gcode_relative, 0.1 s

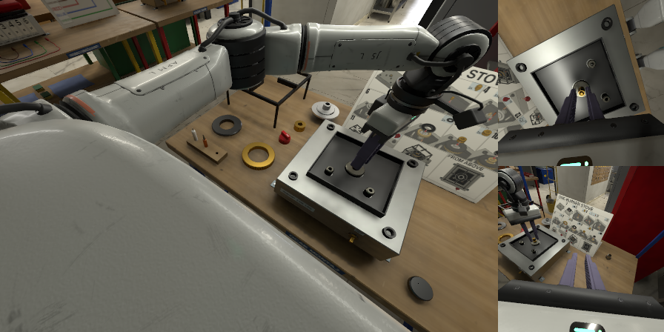R 456 -336 1113, 73 39 -56, 47 -88 0, 19. L 530 9 926, 0 0 -100, -96 27 0, 23. Base. Camera 127 46 1301, 46 37 -81, 63 -78 0

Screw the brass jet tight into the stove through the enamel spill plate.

T2 G91 G1 X0.0 Y0.0 Z0.0 A0.2 B0.2 C11.7 S22.8
